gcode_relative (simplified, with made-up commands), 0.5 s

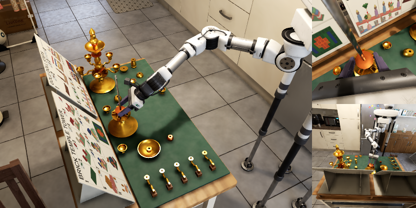R 988 106 139, 74 8 -67, 11 -99 0, 54. Base. Camera 810 992 1058, 1 -71 -71, -100 -1 -1

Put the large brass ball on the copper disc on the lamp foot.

G91 G1 X-9.6 Y-1.1 Z9.3 A0.0 B0.0 C0.0 S65.6
